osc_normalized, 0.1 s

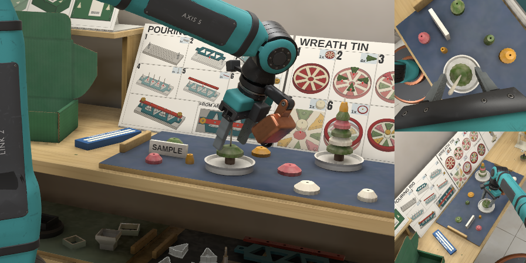R 445 -266 75, 16 36 -92, 91 -41 0, 67. Camera -841 -635 432, 92 32 -25, 34 -94 4

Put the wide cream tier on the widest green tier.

[-0.005, -0.009, 0.078, 0.000, 0.000, 0.000, -0.21]
